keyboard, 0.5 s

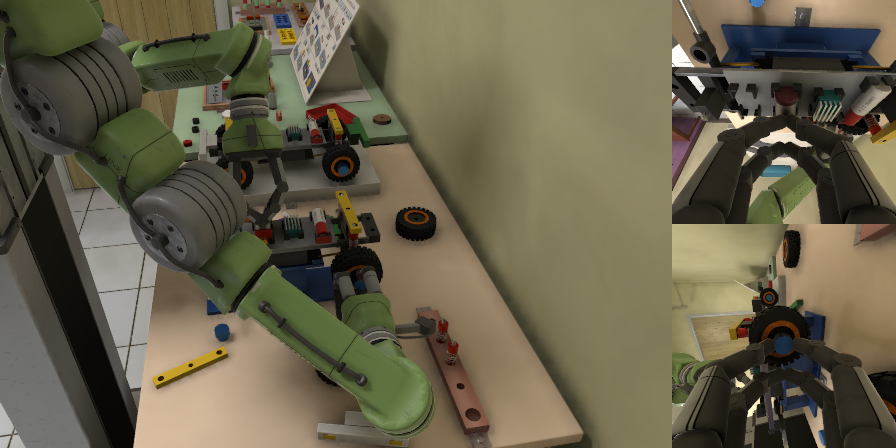R 21 576 640, -19 20 96, 2 98 -20, 17, tips 18 -16 147, 18 17 147, -18 6 143, -18 -6 143. L -119 497 719, 10 82 -56, 98 -1 18, 0, tips 18 8 147, 18 -4 144, -18 -5 147, -18 7 147. Base. Camera 670, 0 58 81, 100 0 0

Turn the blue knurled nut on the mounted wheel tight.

R> d8 f13 s1 i9 q8 l49 z9 thumb 0 -10 0 index 0 12 1 middle 0 8 1 ring 0 -8 1
